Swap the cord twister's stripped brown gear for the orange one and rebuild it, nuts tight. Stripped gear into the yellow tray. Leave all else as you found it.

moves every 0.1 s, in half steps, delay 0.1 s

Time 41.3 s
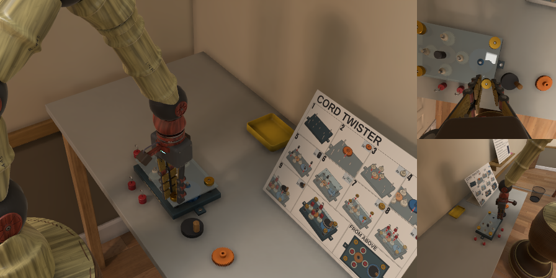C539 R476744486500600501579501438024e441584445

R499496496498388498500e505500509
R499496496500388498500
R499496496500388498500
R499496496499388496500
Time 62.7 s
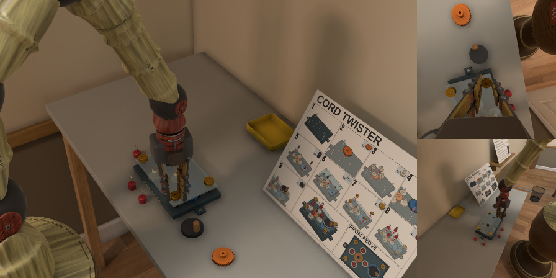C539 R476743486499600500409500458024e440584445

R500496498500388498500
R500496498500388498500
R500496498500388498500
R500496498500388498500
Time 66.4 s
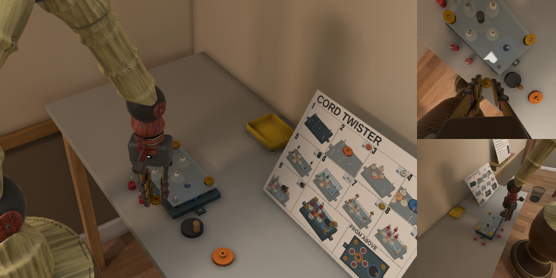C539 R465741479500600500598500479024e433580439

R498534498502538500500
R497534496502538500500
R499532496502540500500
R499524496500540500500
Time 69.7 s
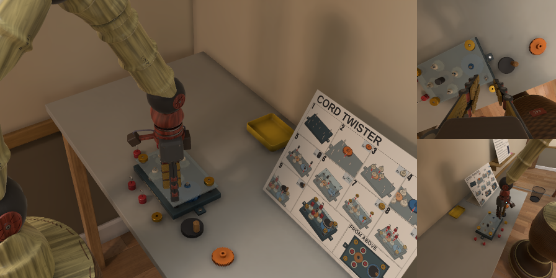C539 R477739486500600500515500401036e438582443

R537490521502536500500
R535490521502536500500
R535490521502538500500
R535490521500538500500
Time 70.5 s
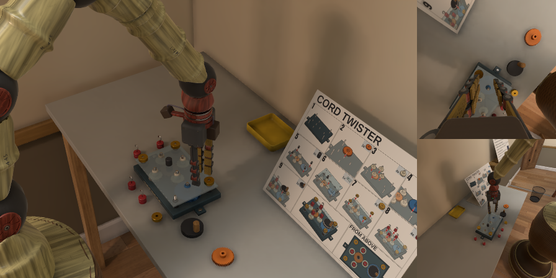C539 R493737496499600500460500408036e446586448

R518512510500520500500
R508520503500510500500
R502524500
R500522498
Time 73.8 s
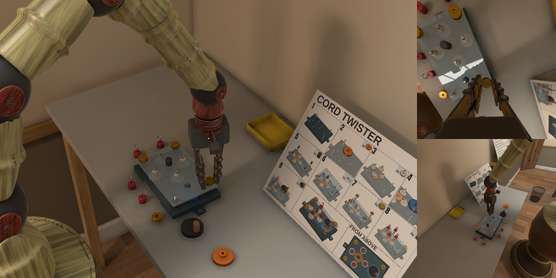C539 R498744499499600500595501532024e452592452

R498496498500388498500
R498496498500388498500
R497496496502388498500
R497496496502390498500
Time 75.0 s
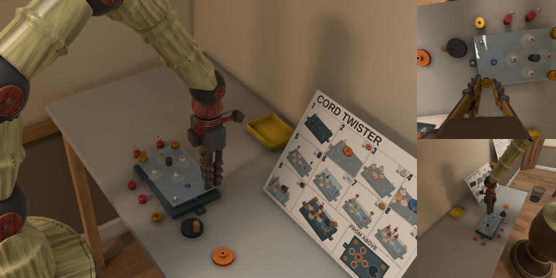C539 R497744499500600500457500590028e451592452

R500496498500600502500
R502498498500608500500
R499498496500608500500
R497496496502608502500
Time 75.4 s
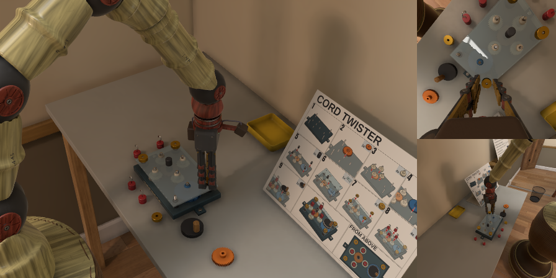C539 R497744499500600500525500597032e451592452

R498496498502608502500
R500496498500608500500
R500498498500608500500
R500498498500608502500
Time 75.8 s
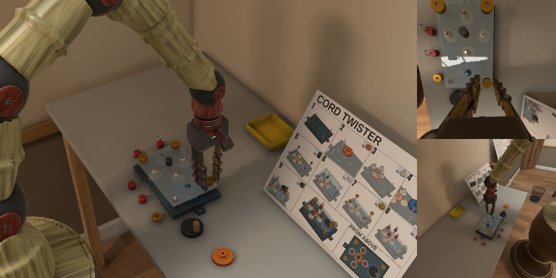C539 R497744499500600500587500549032e451592452

R499496496500610502500
R499496496500610500500
R499496496502608500500
R498496498502608502500
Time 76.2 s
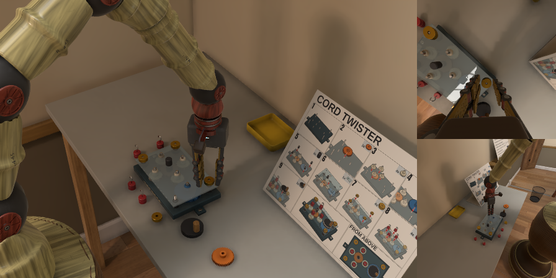C539 R497744499500600500595500470032e451592452

R500496498502608502500
R500498498500608502500
R500498498500608502500
R500496498500608500500
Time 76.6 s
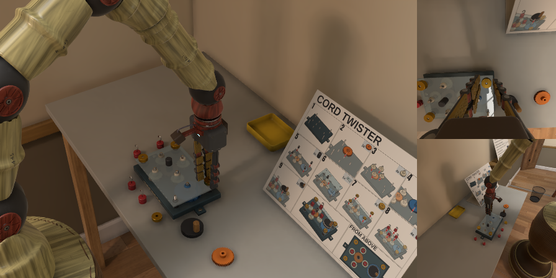C539 R497744499500600500545500411032e451592452

R499496496500608500500
R497496496502608502500
R498498498502608502500
R500496498500608500500
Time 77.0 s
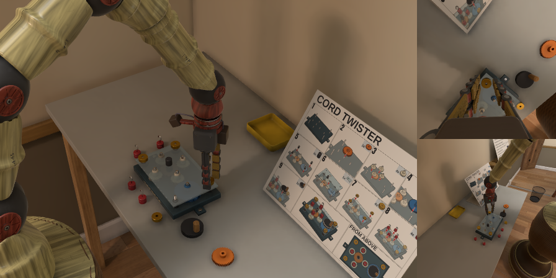C539 R497744499500600500466500406032e451592452

R500496498500608500500
R500496498502608502500
R497498496502608502500
R499498496500608500500
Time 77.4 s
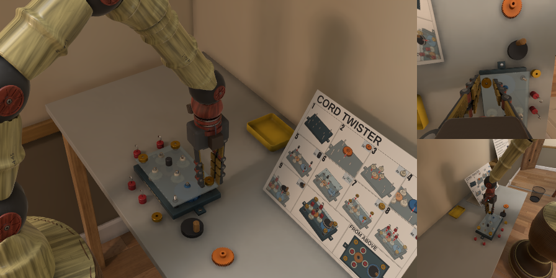C539 R497744499500600500409500459032e451592452

R500496498500606500500
R500496498500594500500
R498496498502574502500
R498498498502542500500
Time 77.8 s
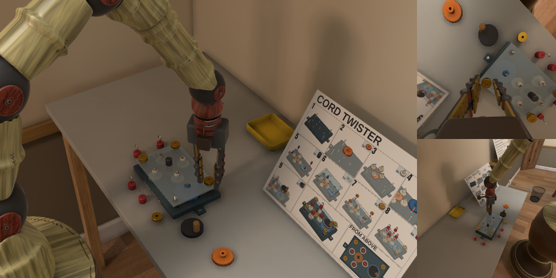C539 R497744499500600500406500533032e451592452

R499496496500514500500
hold
R500496498500500500468
hold
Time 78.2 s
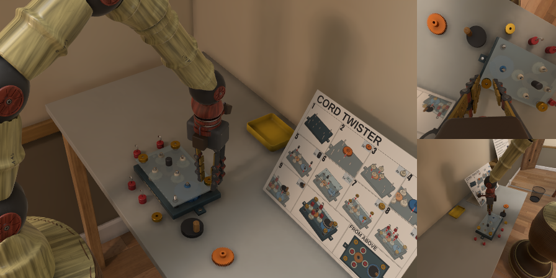C539 R497744499500600500414500551032e451592452

hold
hold
hold
hold
hold
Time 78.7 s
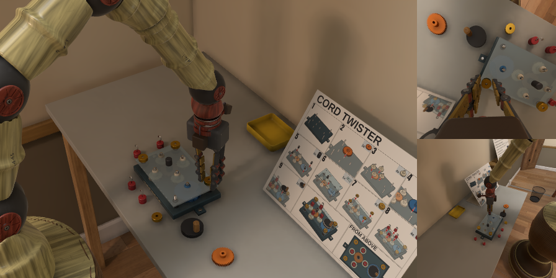C539 R497744499500600500414500551026e451592452

hold
hold
hold
R500496498500470500500
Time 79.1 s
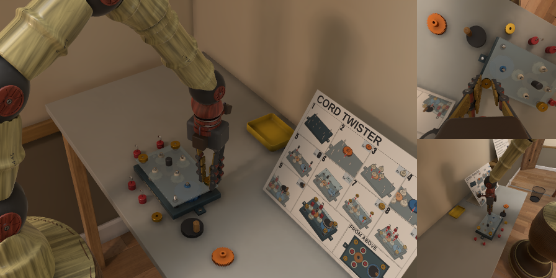C539 R497744499500600500414500551024e451592452

R500496498500438500500
R500496498500414500500
R500496498500400498500
R500496498500392498500
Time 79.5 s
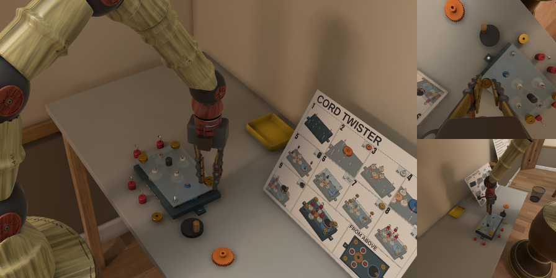C539 R497744499500600500401500514024e451592452

R500496498500390498500
R498496498500392498500
R498496498500392500500
R498496498500390500500
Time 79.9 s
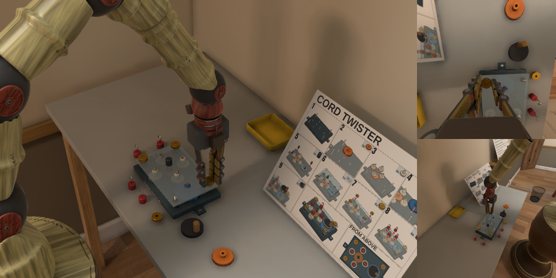C539 R497744499500600500421500438024e451592452

R498496498500390500500
R498496498500392500500
R498496498500392500500
R498496498500392500500
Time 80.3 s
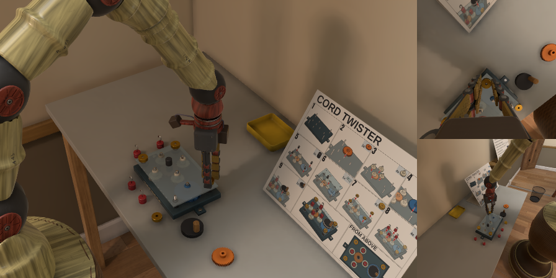C539 R498744499500600500491500400024e451592452

R498496498500390498500
R497496496500390498500
R497496496500392500500
R497496496498392500500
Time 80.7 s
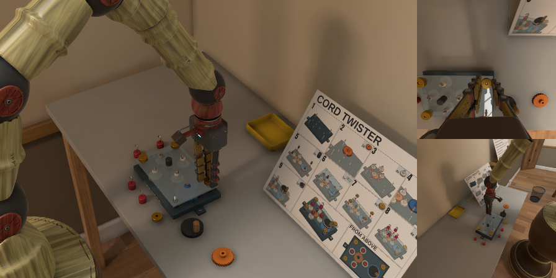C539 R498744499500600501566500425024e451592452

R497496496498390498500
R497496496500390498500
R497496496500392498500
R497496496500392498500
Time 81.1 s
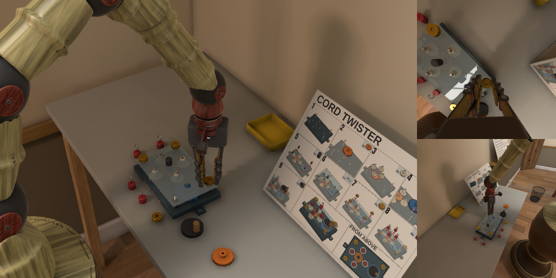C539 R497744499500600501600500496024e451592452

R497496496500390498500
R497496496500390498500
R497496496500392498500
R497496496500392498500
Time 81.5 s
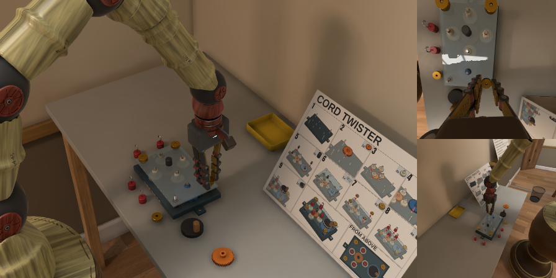C539 R497744499499600500572500570024e451592452

R499496496500390498500
R499496496500390498500
R499496496500394498500
R499496496500406498500
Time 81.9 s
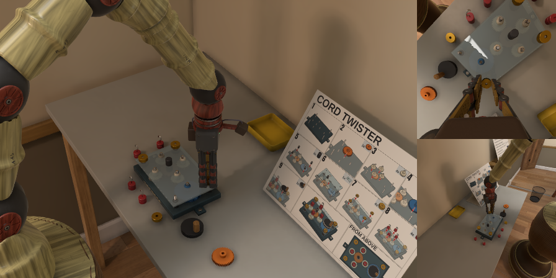C539 R497744499499600500499500600024e451592452

R499496496500426498510
R499496496500460498508
R499496496500496500500
R500496498500532500500
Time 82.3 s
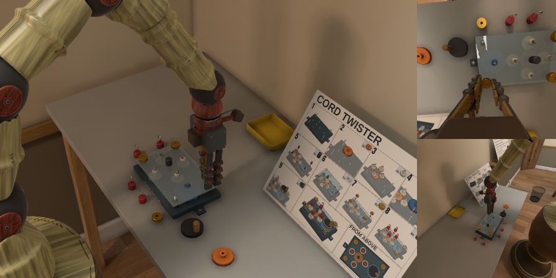C539 R497744499500600500448500586024e451592452

R500496498500560500500
R500496498500584500500
R500496498500600500500
R498496498500608500500
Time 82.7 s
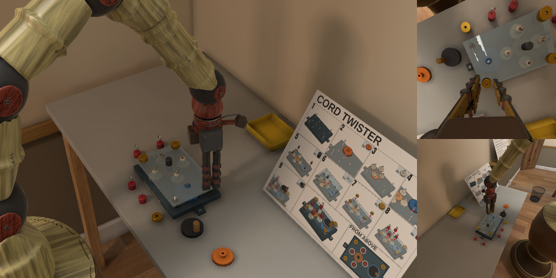C539 R497744499500600500486500599032e451592452

R498498498502608502500
R499498496502608502500
R499496496500608502500
R500496498500608500500
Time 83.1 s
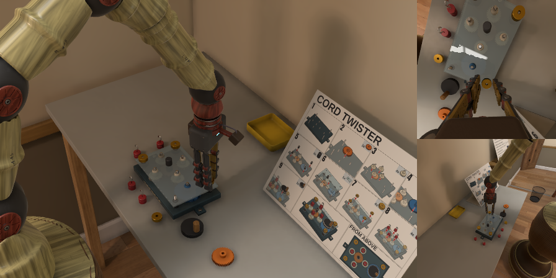C539 R497744499500600500561500579032e451592452

R500496498500608500500
R500496498500608502500
R500496498502610502500
R499498496502610500500
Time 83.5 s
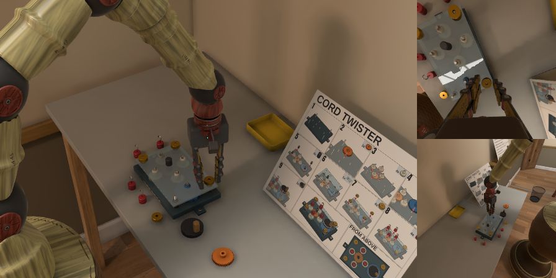C539 R497744499500600500599500511032e451592452

R497498496500608500500
R498496498500608502500
R500496498500608502500
R499496496500608502500
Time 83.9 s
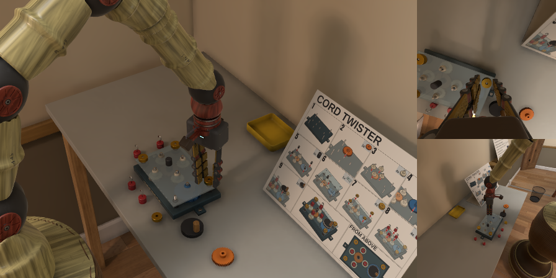C539 R497744499500600500576500435032e451592452

R499496496502608500500
R500496498502608500500
R498498498500608502500
R500498498500608502500
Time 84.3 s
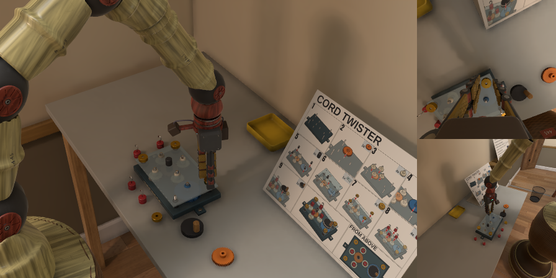C539 R497744499500600500506500400032e451592452

R500498498502608500500
R500496498502608500500
R497496496500608502500
R500496498500608502500
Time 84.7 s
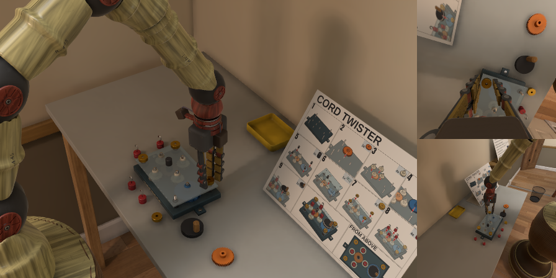C539 R497744499500600500432500426032e451592452

R500496498502608500500
R500496498502608500500
R497496496500606502500
R497498496500594502500
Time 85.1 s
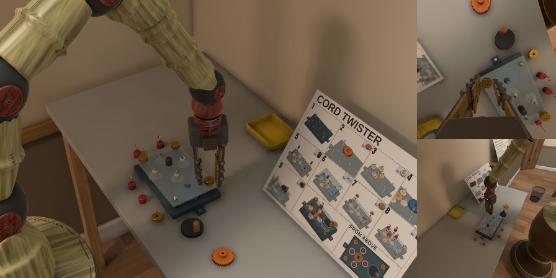C539 R497744499500600500400500498032e451592452

R500498498500574500500
R500496498500542500500
hold
hold
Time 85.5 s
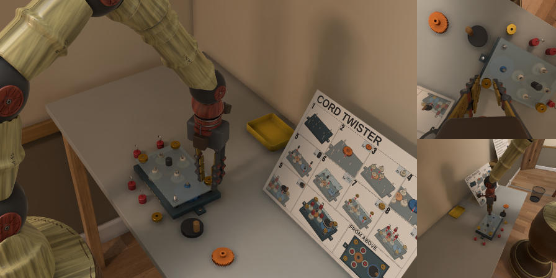C539 R497744499500600500413500550032e451592452

R499498496500500500468
Re510496511
hold
hold
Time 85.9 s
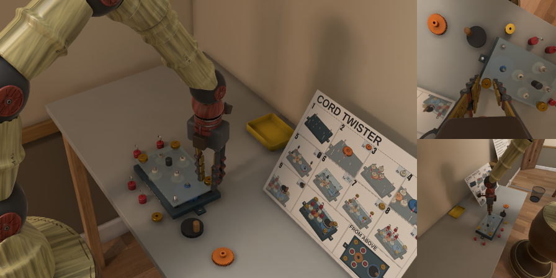C539 R497744499500600500414500551032e452592452

hold
R500496498
hold
hold
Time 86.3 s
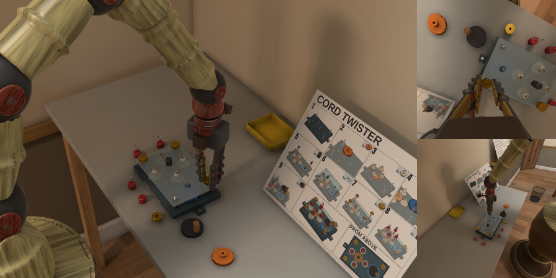C539 R497744499499600500414500551024e452591453

R500496498502470498500
R500496498502438498500
R500496498500414498500
R500496498500400498500
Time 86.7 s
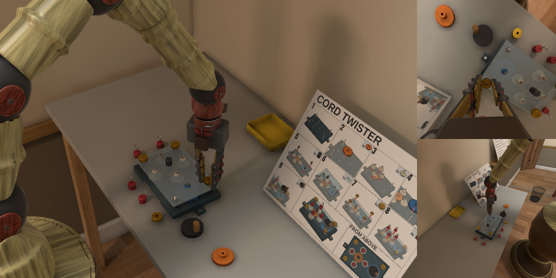C539 R497744499500600500405500530024e452591452

R500496498500392498500
R500496498500392498500
R500496498500392498500
R498496498500390498500
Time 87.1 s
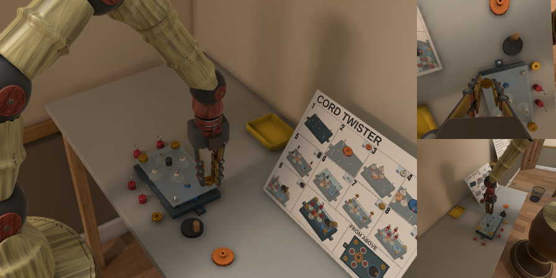C539 R497744499500600500411500455024e452592453

R498496498502390498500
R498496498502392500500
R498496498500392500500
R498496498500390500500
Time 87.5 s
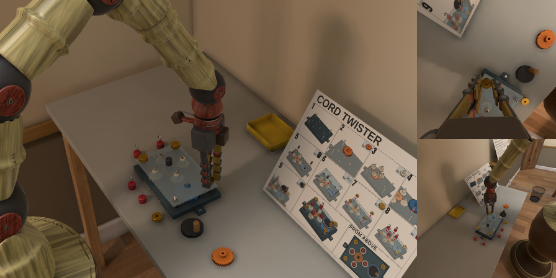C539 R498744499500600500471500404024e452591452

R498496498500390500500
R498496498500392498500
R497496496500392498500
R497496496500390498500
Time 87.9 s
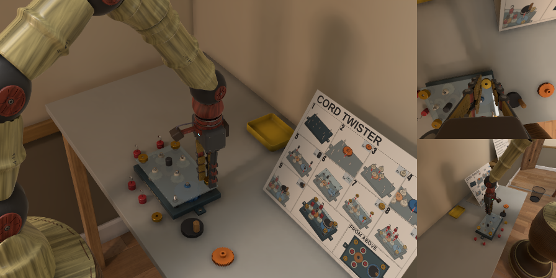C539 R498744499500600500549500413024e452591452

R497496496498390498500
R497496496498392498500
R497496496498392498500
R497496496500392498500
